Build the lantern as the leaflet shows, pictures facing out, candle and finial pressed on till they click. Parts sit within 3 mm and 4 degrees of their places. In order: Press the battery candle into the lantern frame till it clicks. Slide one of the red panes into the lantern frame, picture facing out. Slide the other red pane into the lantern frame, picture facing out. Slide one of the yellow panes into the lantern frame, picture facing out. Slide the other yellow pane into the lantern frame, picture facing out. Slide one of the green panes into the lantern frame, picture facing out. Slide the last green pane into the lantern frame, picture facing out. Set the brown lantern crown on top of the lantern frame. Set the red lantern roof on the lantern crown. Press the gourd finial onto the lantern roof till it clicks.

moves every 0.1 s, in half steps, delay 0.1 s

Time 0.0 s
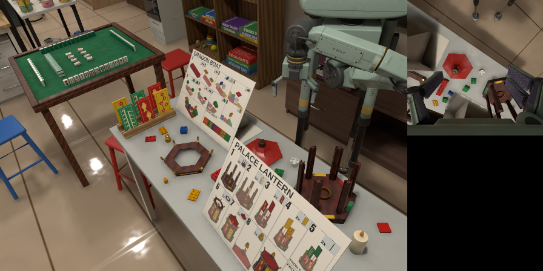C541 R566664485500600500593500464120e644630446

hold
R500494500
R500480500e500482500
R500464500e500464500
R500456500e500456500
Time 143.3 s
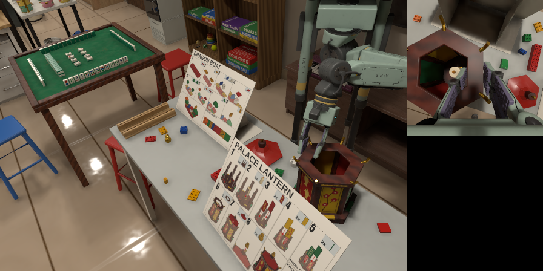C541 R567674427473590465421500561033e669642467

hold
R500500500500500500516
hold
hold
hold
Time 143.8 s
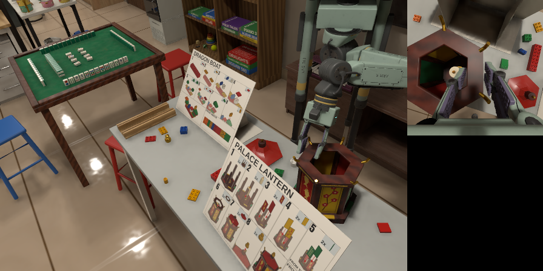C541 R567674427473590465421500561047e669642467

hold
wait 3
R500480500
R500456500
R499436504
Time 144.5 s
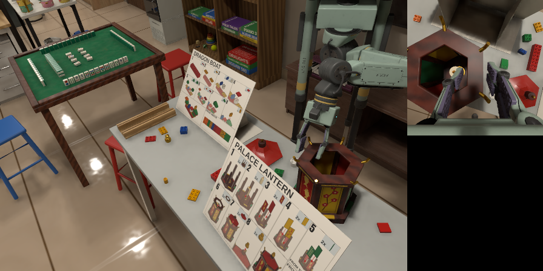C541 R567671427473590465421500561049e669640467

R493428512500502497500
R480448532499504494500
R466484557501506493500
R451512583502510491500
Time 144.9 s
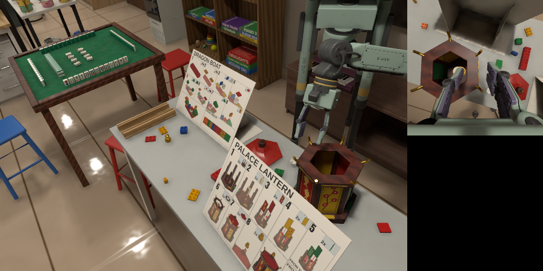C541 R565659432474590465422502563049e664631467

R443528600503514492500
R439532607504516495500e448494480
R438534609506516499500e444502477
R434534611505516504500
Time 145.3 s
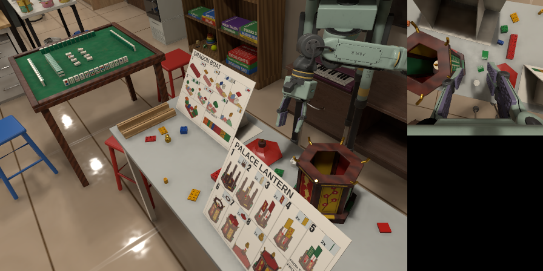C541 R552664454475592469429505570049e653629462

R439536605504516505500
R451550586504514505500
R465564559505510504500
R479578534
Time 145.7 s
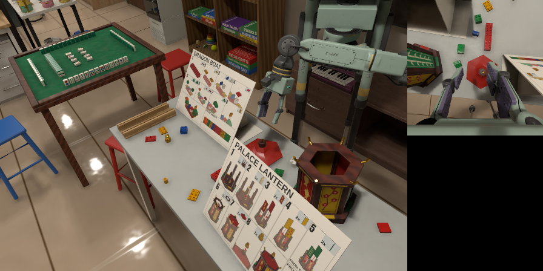C541 R540674474470592474437501577049e642631459

R493584512
R500576503
R501552498
R500526500
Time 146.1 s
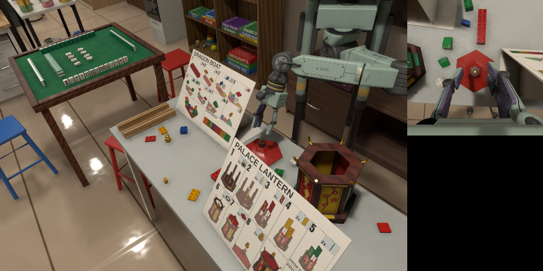C541 R539690477469592475438500578049e641637457

R500508500
hold
R501500498
hold
